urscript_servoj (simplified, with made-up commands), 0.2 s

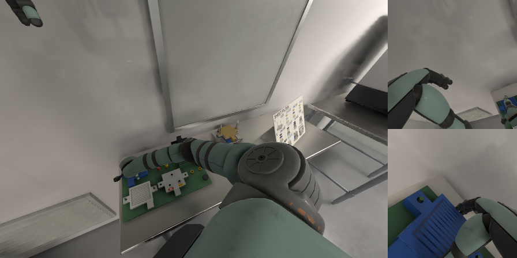R joints 53 21 -71 60 40 -75 110, 564 -122 25, 3 -1 -100, 93 -37 3, 81, tips 13 -19 99, 18 93 101, 4 93 103. L joints 140 24 -79 53 142 -119 100, 423 -76 688, 0 0 -100, -100 0 0, 81, tips 13 10 103, 18 -89 104, 3 -90 105. Torso joints 442. Base. Head -46 41. Camera 53 -62 692, 52 -54 -66, -72 -70 0
right: servoj([0.9210, 0.3587, -1.2470, 1.0451, 0.6996, -1.3006, 1.9172])
right: rq_move(0)
right: set_thumb([0.013, -0.019, 0.099])
right: set_index([0.018, 0.093, 0.101])
right: set_middle([0.004, 0.093, 0.103])
left: servoj([2.4450, 0.4232, -1.3784, 0.9243, 2.4755, -2.0831, 1.7521])
left: rq_move(0)
left: set_thumb([0.013, 0.010, 0.103])
left: set_index([0.018, -0.089, 0.104])
left: set_middle([0.003, -0.090, 0.105])
set_torso([0.442])
set_base([0.000, 0.000, 0.0000])
set_head([-0.7983, 0.7210])

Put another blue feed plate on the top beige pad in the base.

right: servoj([0.9206, 0.3680, -1.2399, 1.0689, 0.7076, -1.3230, 1.9238])
right: set_thumb([0.014, 0.010, 0.105])
right: set_index([0.017, 0.070, 0.106])
right: set_middle([0.004, 0.080, 0.105])
left: servoj([2.4455, 0.4238, -1.3784, 0.9254, 2.4760, -2.0834, 1.7528])
set_base([0.000, 0.000, 0.0001])
